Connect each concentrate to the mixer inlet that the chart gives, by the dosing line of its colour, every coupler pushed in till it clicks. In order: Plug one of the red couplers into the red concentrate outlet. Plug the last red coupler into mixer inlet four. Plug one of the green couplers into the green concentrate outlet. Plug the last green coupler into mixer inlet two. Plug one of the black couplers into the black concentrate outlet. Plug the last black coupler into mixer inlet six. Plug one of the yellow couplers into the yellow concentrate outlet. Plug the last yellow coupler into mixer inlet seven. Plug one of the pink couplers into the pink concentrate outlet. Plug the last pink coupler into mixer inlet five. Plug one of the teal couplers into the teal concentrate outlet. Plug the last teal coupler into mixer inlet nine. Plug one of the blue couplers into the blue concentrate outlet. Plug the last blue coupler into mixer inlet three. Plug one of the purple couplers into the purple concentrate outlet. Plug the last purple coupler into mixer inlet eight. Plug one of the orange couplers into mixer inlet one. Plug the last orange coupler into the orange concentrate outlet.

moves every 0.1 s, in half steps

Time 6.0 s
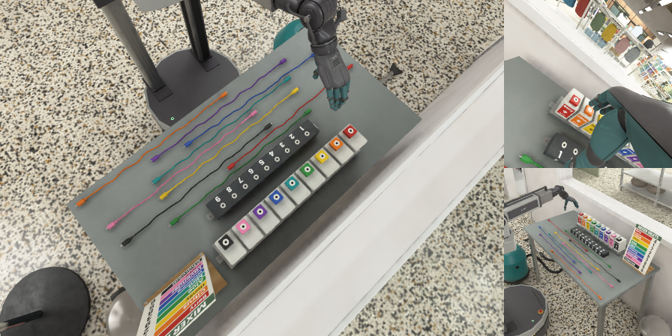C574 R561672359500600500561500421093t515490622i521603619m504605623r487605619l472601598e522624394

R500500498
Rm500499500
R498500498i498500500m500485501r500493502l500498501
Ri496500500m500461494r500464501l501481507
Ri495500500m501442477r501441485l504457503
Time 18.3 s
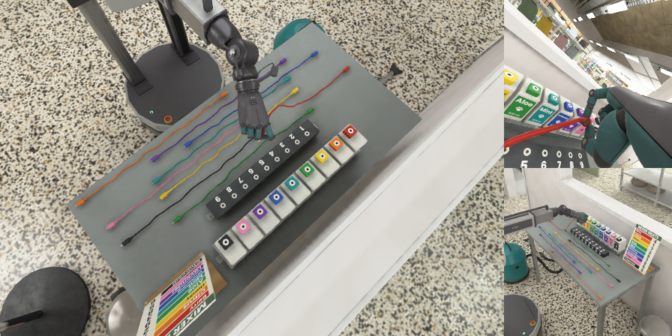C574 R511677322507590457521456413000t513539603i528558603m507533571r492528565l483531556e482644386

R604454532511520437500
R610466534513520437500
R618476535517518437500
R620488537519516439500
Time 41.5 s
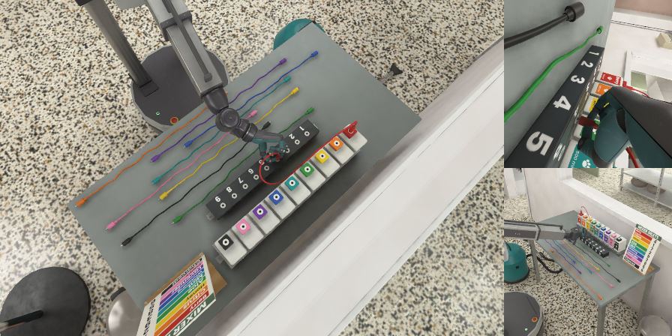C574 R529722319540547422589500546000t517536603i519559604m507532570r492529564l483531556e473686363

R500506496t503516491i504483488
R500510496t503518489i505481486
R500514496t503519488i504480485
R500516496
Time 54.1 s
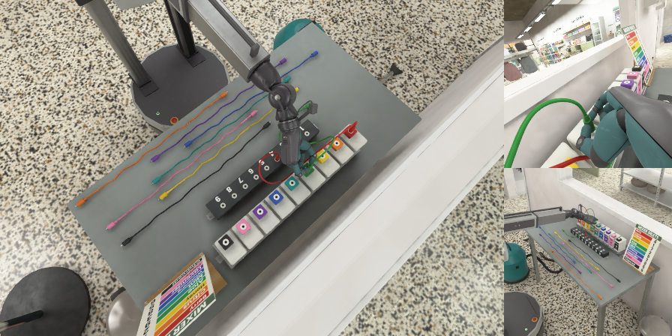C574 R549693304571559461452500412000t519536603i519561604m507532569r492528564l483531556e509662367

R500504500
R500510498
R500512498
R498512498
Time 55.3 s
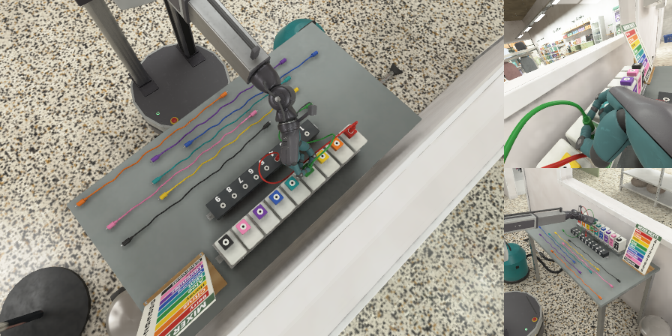C574 R549696304571559461452500412000t519536604i519559603m507532569r492528564l483531556e509665367

R498518496i504482488
R498520496
R500520496
R500522496
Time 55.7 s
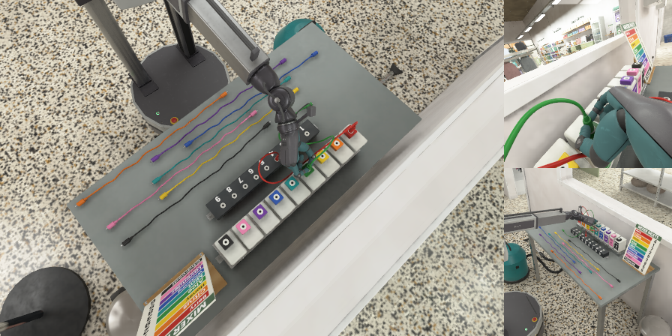C574 R549697304571559461452500412000t520535604i519558603m507532570r492528564l483531556e509666367

hold
hold
hold
hold
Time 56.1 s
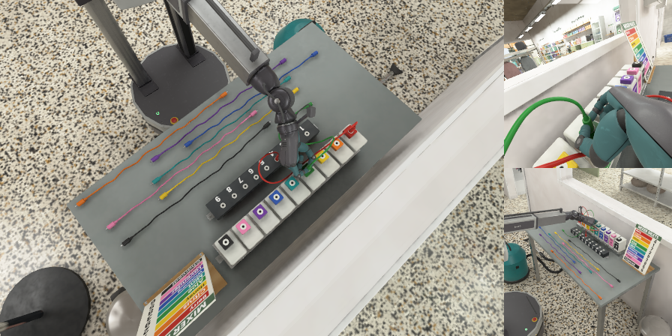C574 R549698304571559461452500412000t520535604i519558603m507532570r492528564l483531556e509666366

R500510498t500519488i504485490m500500501r499500500l500500502
R498504500t498510494i501493496m500500505r499500503l500500505
R498502500t497499499i499504501m499502509r499502510l500501511
R498502500t497494501i499508502m499502510l500500509
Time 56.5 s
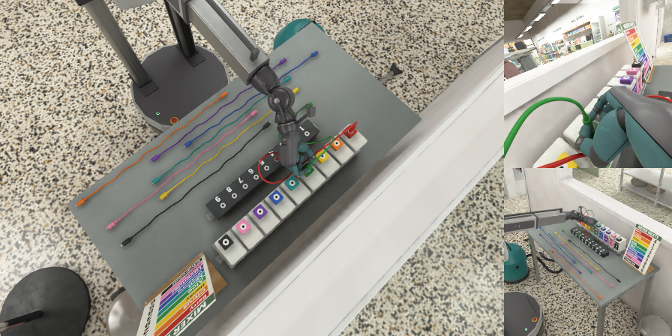C574 R549698304571559461452500412000t520535604i519559603m507532573r492528566l483531558e509666367

Rt497492502i499508502r500501505
R496498500t498492502i499506502m500501503r500501503
R486482505t500498499i500502501m500501503r500501503l500501502
R473464514m500501503l500501502
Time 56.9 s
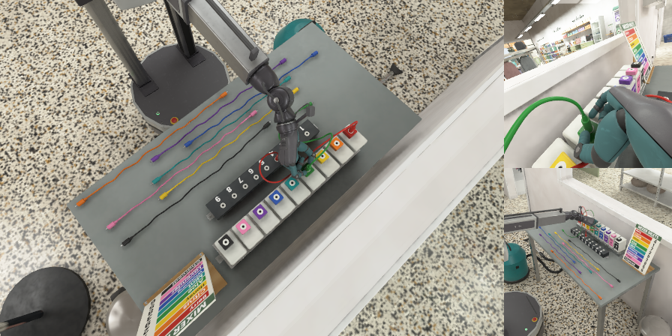C574 R548697304571559461452500412008t517527606i518567605m506534581r492530575l483531566e508665367

R458438523i500499500m500501503r500501503l500501502
R448416528498496500500m500501503l500501504
R445396532494492500500m500501503r500500501
R453388543492488501500
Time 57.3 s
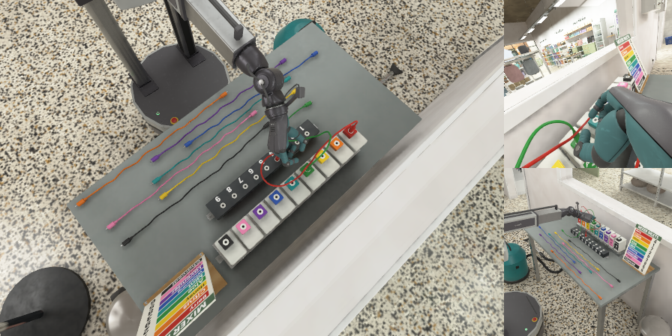C574 R538680311572559462454498411007t518529604i518567605m506535585r492532578l482532570e497651374

R479406573494480506500
R504434603495470510500
R525462620495464512500
R535480625497460514500
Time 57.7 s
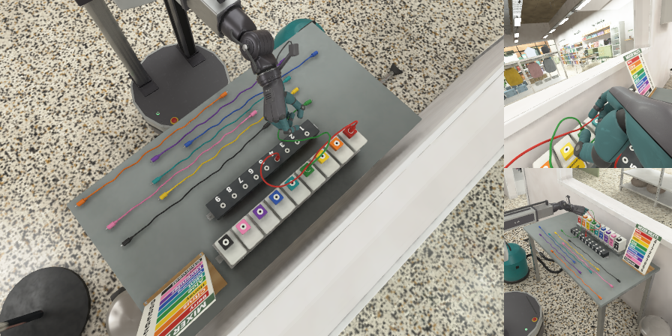C574 R537665327574561471469493405007t518529604i518567605m506536586r492531579l482532570e489638389

R543494626497456514500
R547506626495454516500
R545526622495454516500
R544550614497452518500
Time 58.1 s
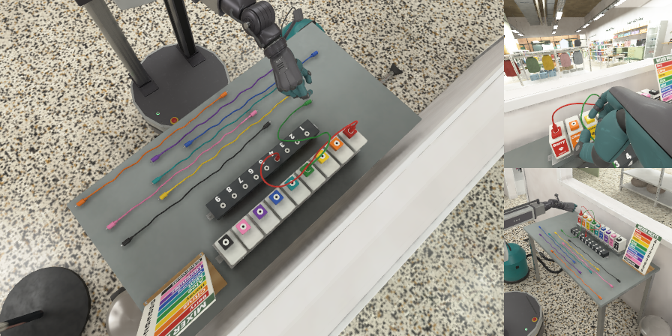C574 R546666357572569493503487401007t518529604i518567605m506536586r492531579l482532570e489637404

R537580591501456518500
R531606570502458520500
R523626546502464520500
R514636525502468520500
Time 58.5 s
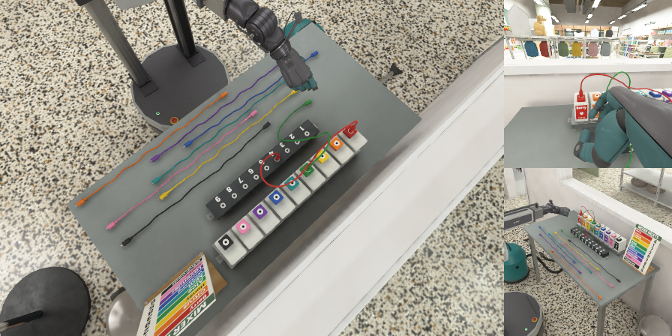C574 R553686374561579512532489406007t518529604i518567605m506536586r492531579l482532570e492649408

R507638509505474518500
R504638500505478514500
R502632498505482512500
R502620498505486512500
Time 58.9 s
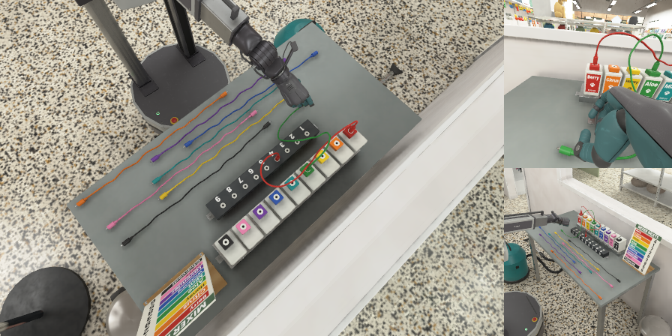C574 R554711375550584522547495412007t518529604i518567605m506536586r492531579l482532570e495669402

R500594498503492510500
R498570496502496506500
R498536498502498502500
hold
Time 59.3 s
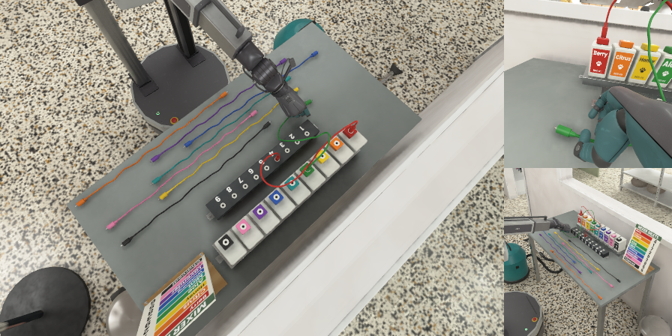C574 R554730375544586527552500415007t518529604i518567605m506536586r492531579l482532570e497680399

hold
hold
hold
R509502509
R519504519500498500500
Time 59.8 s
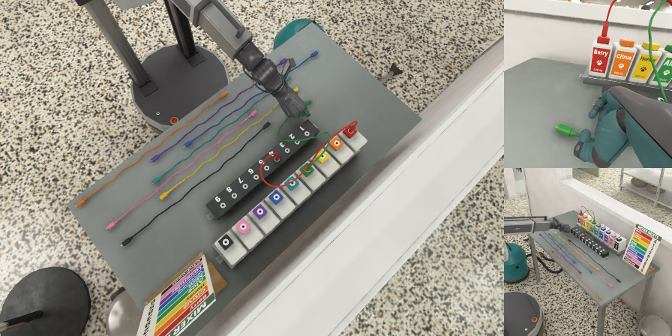C574 R554730376544586527552500415007t518529604i518567605m506536586r492531579l482532570e497680400

R528508530
R530512532
R520520522
R509524509
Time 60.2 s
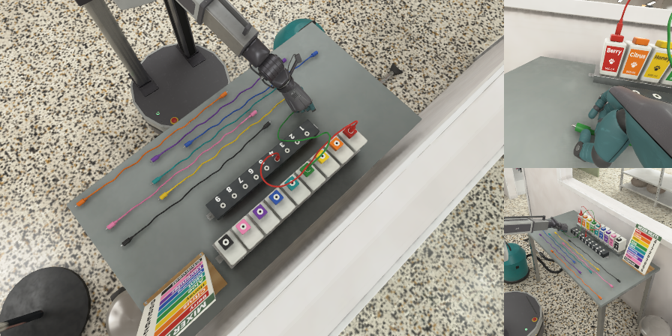C574 R560733382544586527553500415007t518529604i518567605m506536586r492531579l482532570e502683404

R500524500
R498520498
R498514498
R500510498
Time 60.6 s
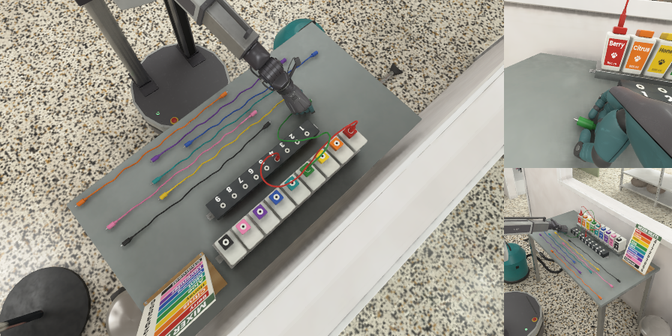C574 R560737382544586527553500415007t518529604i518567605m506536586r492531579l482532570e502686404

R500508498
hold
Rt500501500i500499500
Rt500505500i500496500
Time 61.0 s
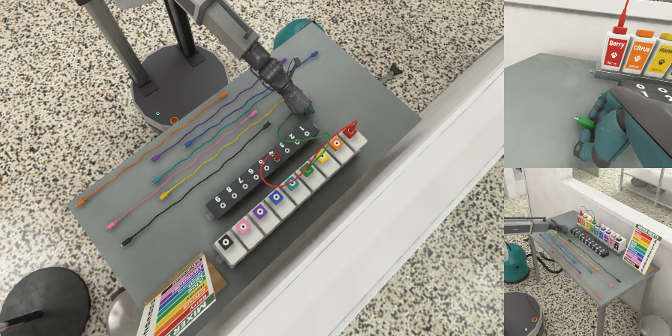C574 R560737382544586527553499415007t518529604i518566604m506536586r492531579l482532570e502687404

hold
Ri500496500
R500506500i500496500
Rt499502501i500496500
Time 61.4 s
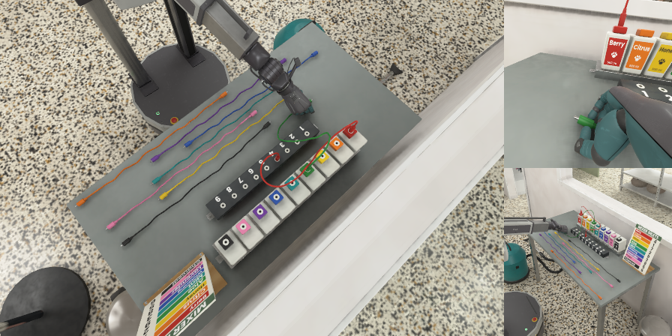C574 R560737382544586527553500415000t519533603i519561604m506536586r492531579l482532570e502687404

Rt499498500i500500501
Rt499505498i501494497m500500498r500499497l500500499
Rt500511494i502488493m500498496r500499496l501499496
Rt501516493i503485491m500498496
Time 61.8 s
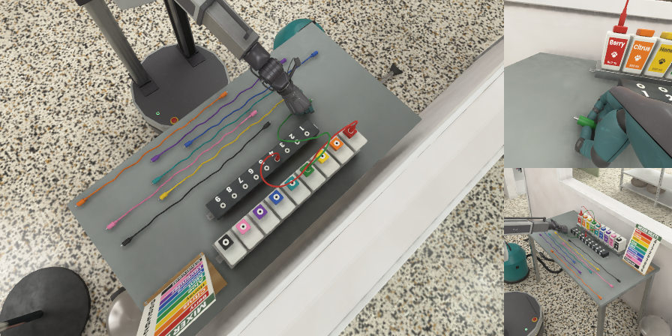C574 R560737382544586527553500415000t518534603i519559603m506536585r492531578l482532570e502687404

Rt501515493m500498496r500499496l502499496
Rt501515492i503486491m500498496r500499496l502500496
Rt501516492m500499496r500499496l501500496
Ri503485491m500499496r500499496l501499496
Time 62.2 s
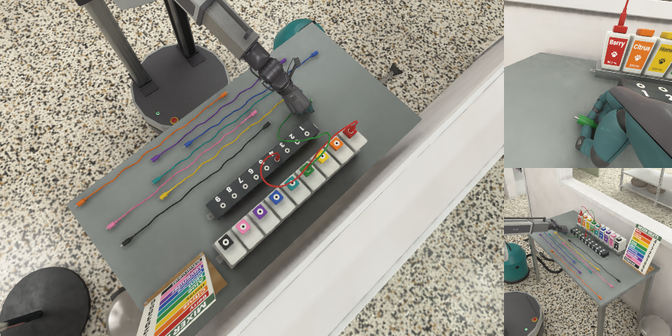C574 R560738382544586527553500415000t519535603i519559603m507533580r492530573l484531563e502687404

Rm500499496r500499496l500499496
Ri503485490m500499496r500499496l500499496
Rm500499496r500499496
Rm500499496r500499496l500501498
Rm500500496r500500496
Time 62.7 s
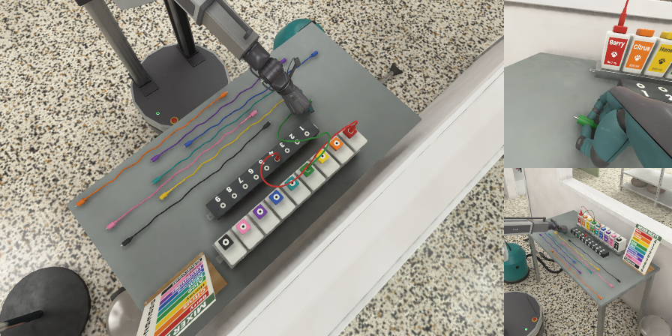C574 R560737382544586527553500415000t519536603i519559604m507532573r492528567l483531557e502687404

hold
hold
R500478498498498500500m500501498r500500497
R498450496492494499500
R495426488478480502500t501513492i503486491l501500500
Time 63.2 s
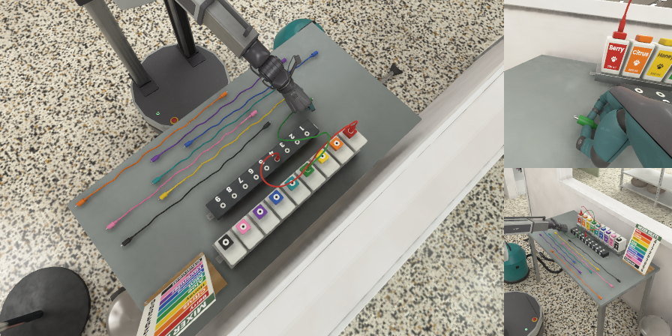C574 R560733382544586526554498416000t519536604i519559604m507533570r492528565l483531557e502683405

R488418477462464503500t500509495i502491495
R484424469451456506500t500506496i502493496
R482436467449456506500t500508496i502491495
R481450464449458508500t500510494i501489493l500500501
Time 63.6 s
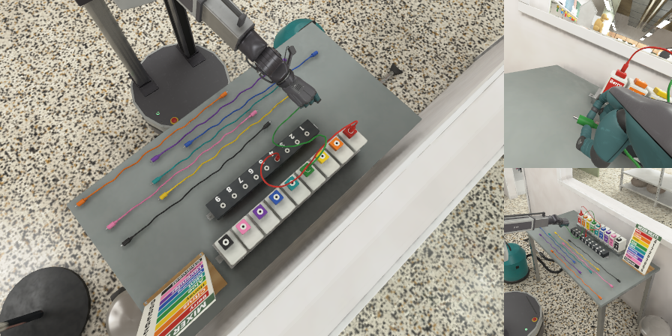C574 R557718376534594508575478438000t519536604i520560604m507533570r492528564l483531556e498671402

R477458460449458510500t500511493i501487492
R475466458447458510500t501513492i502486491
R473472456447460510500t501514491i503485490
R473480456447462512500t502515491i502484489
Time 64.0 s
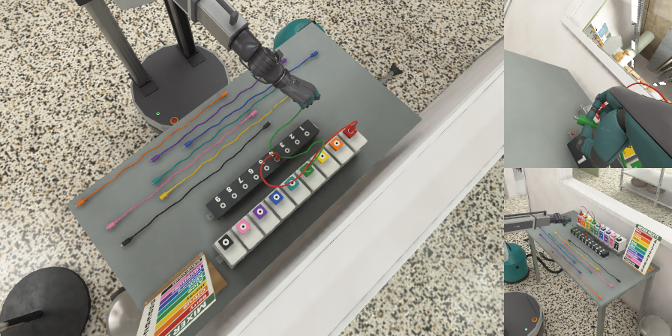C574 R551710367528594482591468474000t518536604i521559604m507533570r492528564l483531557e493666396

R472484452445462512500i502484489
R472488450445462512500
R472490446443462514500
R476496442443464514500
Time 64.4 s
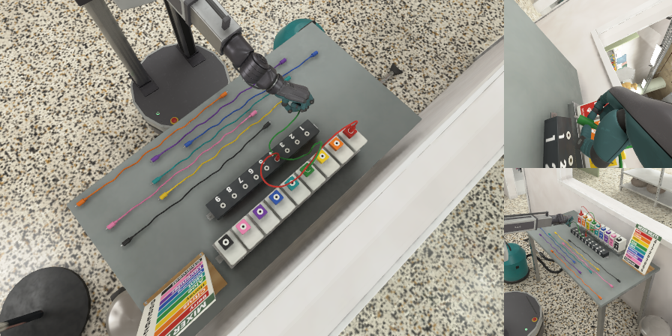C574 R546707357528584454596474511000t519536604i519559604m507533570r492528564l483531557e488664391

R483506435443466514500
R499524430447466514500
R511536427451468514500
R519540437465478511500
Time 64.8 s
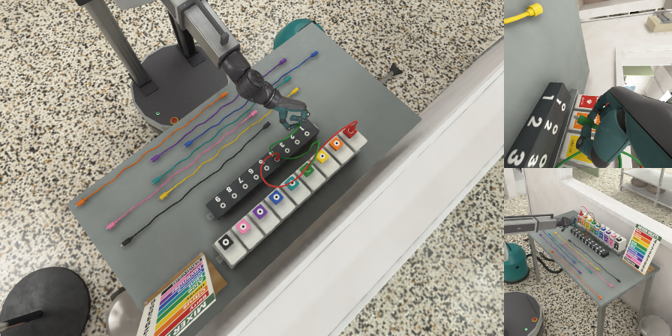C574 R545710342535565433591494541000t519536604i519559604m507533570r492528564l483531557e488670380

R520534451481488507500
R512518473
R505506490t501511494i503488493l501500500
Rt500506497i501493496
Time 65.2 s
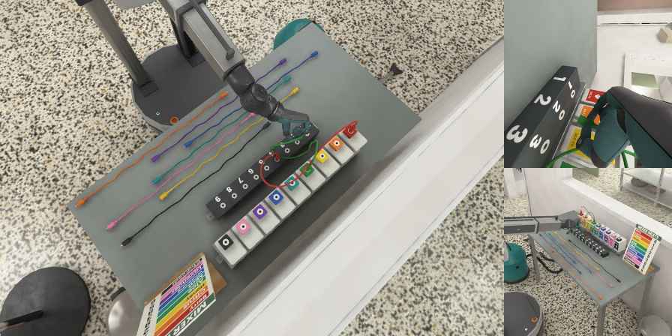C574 R548715335537561429589500546000t519536604i519559604m507533570r492528564l483531556e491674374

hold
hold
Ri502492495
R498504500494500498500
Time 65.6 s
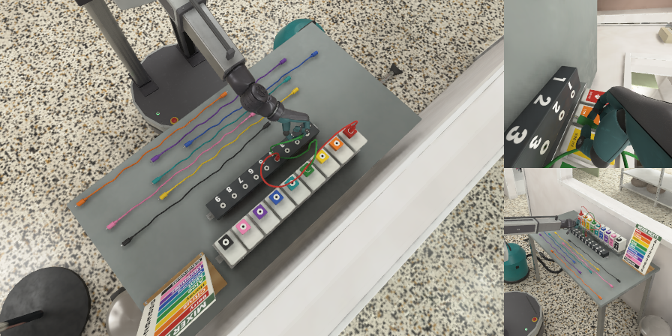C574 R548714335537560429589500546000t519535604i519560604m507533570r492528564l483531556e491674374

R498512500483498491500
R498518498477498486500
R498520498481500491500
R498518498488502495500
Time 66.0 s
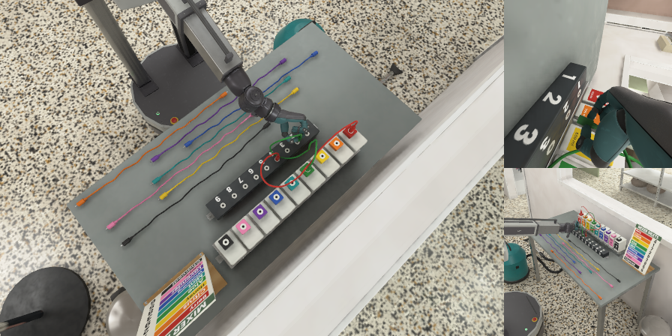C574 R548718335541548422589500546000t519535604i519560604m507533570r492528564l483531556e489681377

R500510500
hold
hold
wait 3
R498504496
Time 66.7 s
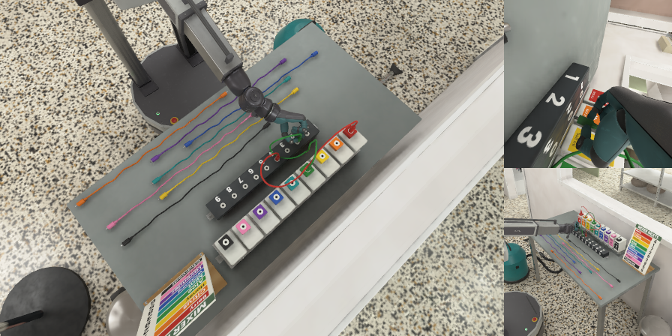C574 R548718335541546421589501546000t519535604i519560604m507533570r492528564l483531556e489683378

R498508496
R498510496
R498512498
R498512500
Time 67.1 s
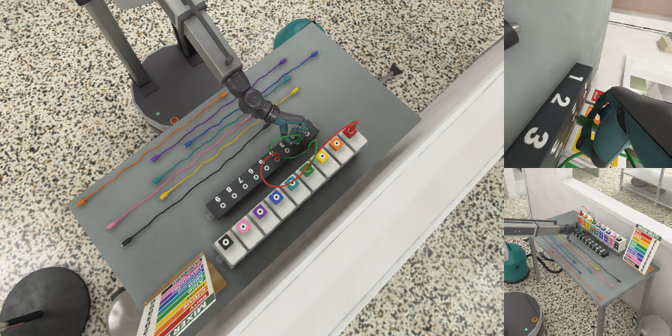C574 R547720335541546421589500546000t519535604i519559604m507533570r492528564l483531556e489685378

R498510500t501508495i501491495l500500501
Rt502510495i502489494
R500506498t502512494i502487493
R500506498t502513493i503486492
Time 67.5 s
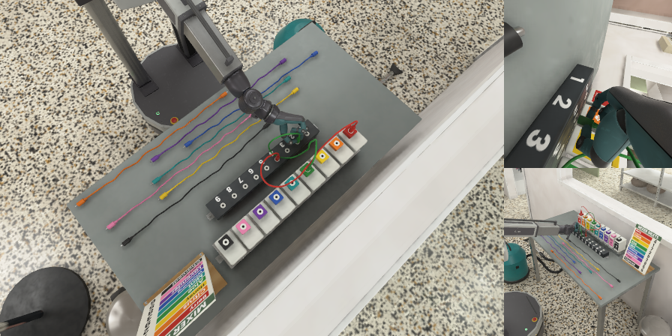C574 R547721335541547421589500546000t519536604i522559604m507533570r492528564l483531556e489685378

Rt502514492i501484490
Rt501516491i500484489
hold
hold
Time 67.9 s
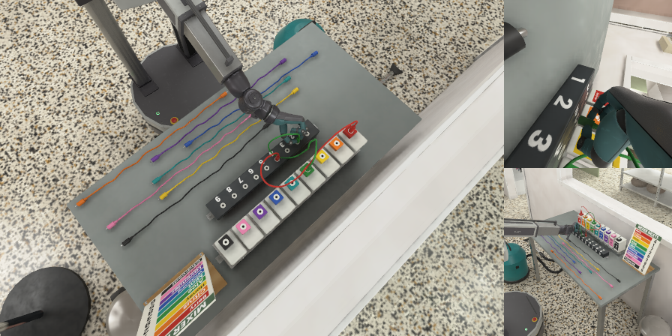C574 R547721335541547421589500546000t518536604i520559604m507533570r492528564l483531556e488686378

R500508496t502517489i503482487
R500512496t502519488i503481486
R500516496t503519488
R500518496
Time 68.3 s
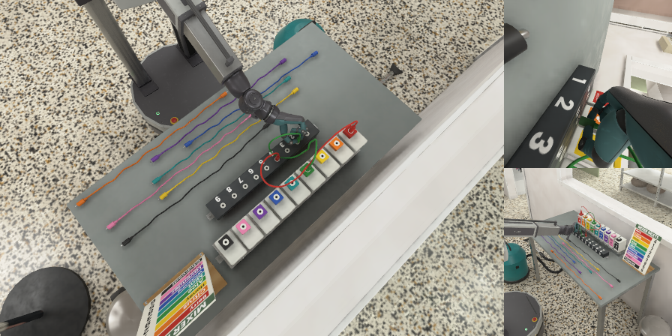C574 R547722335541547421589500546000t516536603i519559604m507533570r492528564l483531556e489686378

R500518496
R500516494
hold
hold
R498508496t504517490i504483488m500500501r500501500l500500502
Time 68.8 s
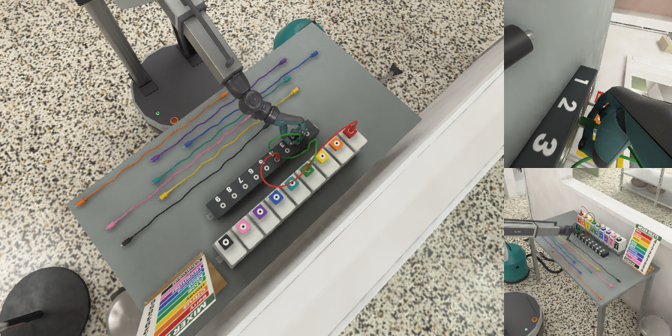C574 R547723335541547422589500546000t516536603i519559604m507533570r492528564l483531556e489687378

R498504498t503508495i502491495m500501507r500500503l501499505
R500502498t501497499i499503500m500502513r499502510l500500509
R500502498t501493501i499507501m500503514r499501508l500502512
R500502498t500492502i498507502m499503511
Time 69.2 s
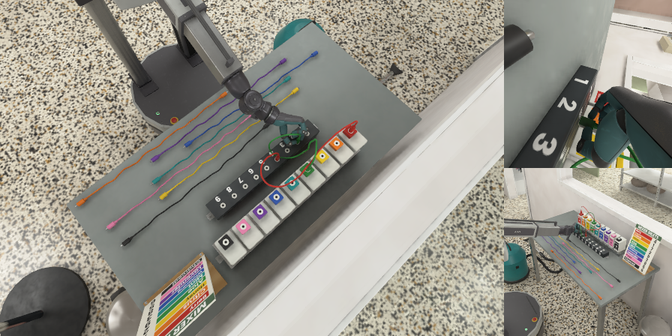C574 R547723335541547421589500546002t517532603i518564604m507535583r492530573l482531566e489687378

R498498502t501493502i498506502m500501503r500501503
R491484515t501498500i500502501m499501503r500501504
R482470531m500501502l500501502
R472446550t500502499l500500502
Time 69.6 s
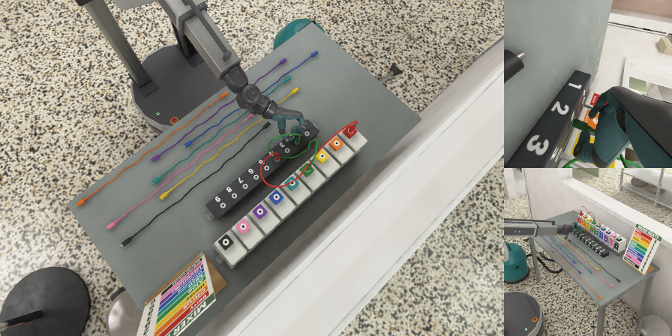C574 R545719340541547421589501546009t518528604i518567606m506536587r492531578l482532570e487684381

R462428557500500498500
R443422534500506498500
R424432498502512498500
R407452459506520498500
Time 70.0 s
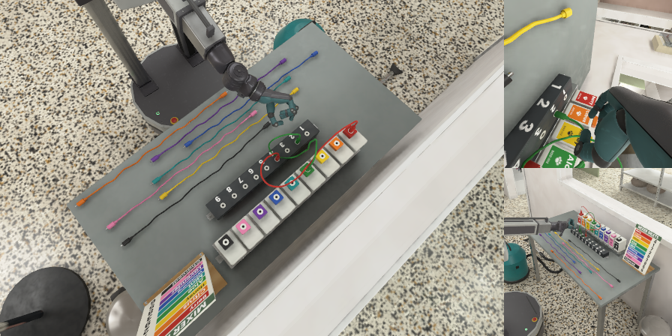C574 R532704345537547420591499541008t517529604i518567606m506536587r492531578l482532570e476671391

R395476434508524501500
R392492420510528503500
R392498418512530503500
R392502416512530503500
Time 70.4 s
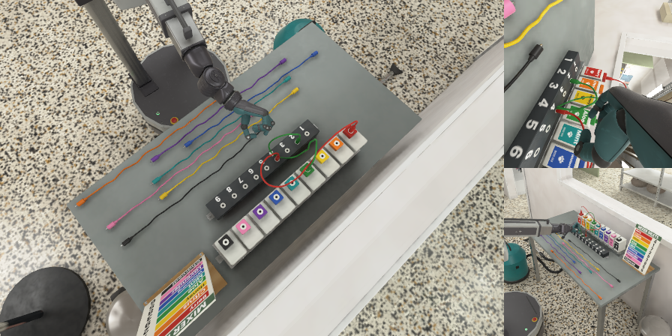C574 R509702330520553418597497523007t517529604i518567606m506536587r492531578l482532570e462666384

R390504416512532503500
R392504414512534503500
R392504414512534501500
R392506414512534501500
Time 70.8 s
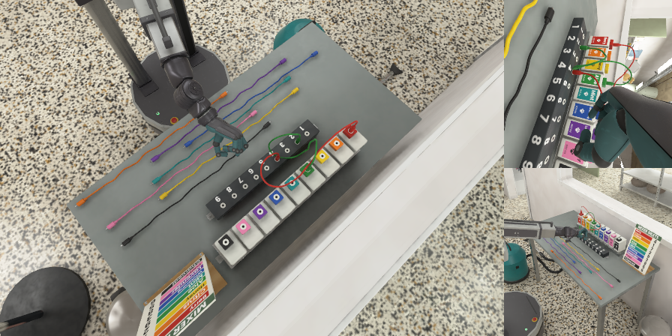C574 R485703313502560420600497500007t517529604i518567606m506536587r492531578l482532570e449664374

R392508416512534501500
R392508414512534501500
R394508412510534499500
R392508412510536499500
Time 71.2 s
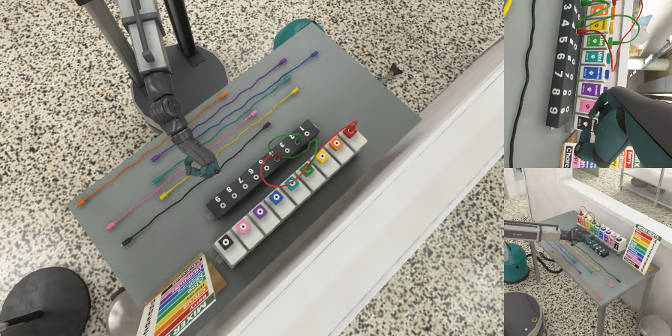C574 R465704298486566426598497479007t517529604i518567606m506536587r492531578l482532570e438663361

R394510414508536499500
R392510412508534499500
R394512412506532498500
R392514412504534498500
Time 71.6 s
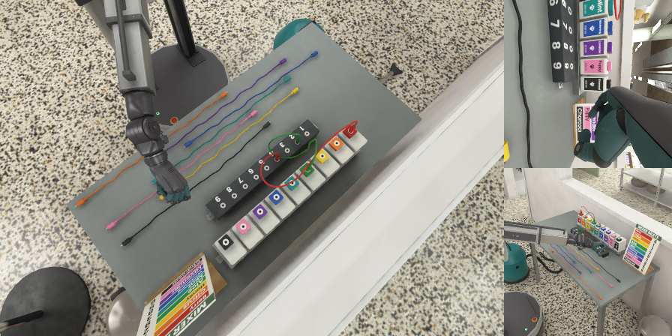C574 R439707279470571437589497454007t517529604i518567606m506536587r492531578l482532570e427664347

R390516412504534498500
R392516414504532498500
R394518414502530498500
R394524414502528498500
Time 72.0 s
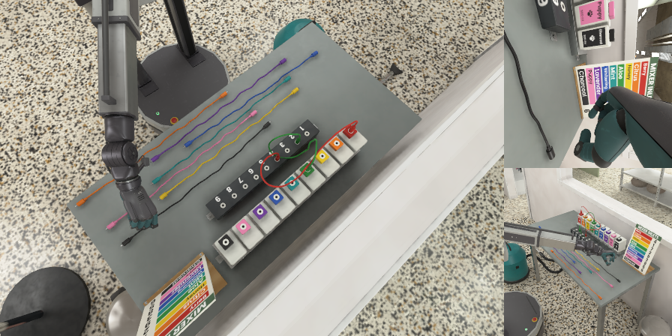C574 R416710262458574447577497436007t517529604i518567606m506536587r492531578l482532570e415666331

R398534418504526498500
R413556429506522500500
R436572445506516500500
R464574469504510500500
